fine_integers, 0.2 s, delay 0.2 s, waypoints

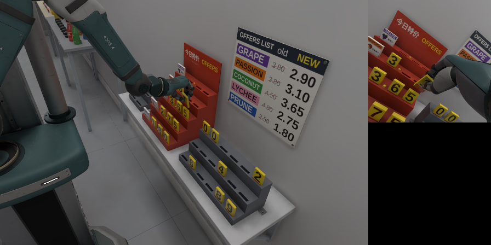R -24 599 224, -14 48 -87, 2 88 48, 4, tips 15 35 124, 23 55 126, 6 54 126. Base. Camera 642 173 688, -68 43 -60, 52 85 2
-2352,59877,22429,153,-29087,-7465,413,1451,3536,12419,2319,5486,12552,642,5411,12555,0,0,0

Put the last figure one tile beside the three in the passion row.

-2226,59954,22428,127,-29126,-7461,0,1602,4615,12082,2301,5160,12427,591,5025,12351,-4642,0,2
